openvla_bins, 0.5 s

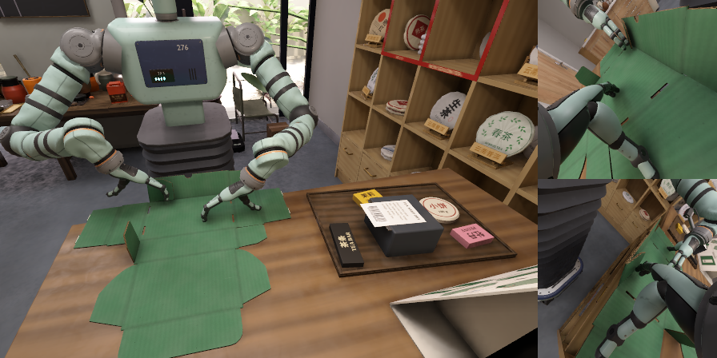R -351 54 737, -17 84 52, 97 6 22, 81, tips 13 -31 89, 17 110 90, 4 111 90. L -96 98 721, -2 85 53, 96 -13 23, 81, tips 13 32 88, 18 -110 89, 4 -111 91. Base. Camera 1336, 0 -83 -55

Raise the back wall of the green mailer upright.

82 132 95 128 128 128 255 128 128 128 128 127 128 128 128 128 128 128 128 128 128 128 255 128 128 129 128 128 128 128 129 128 128 128 128
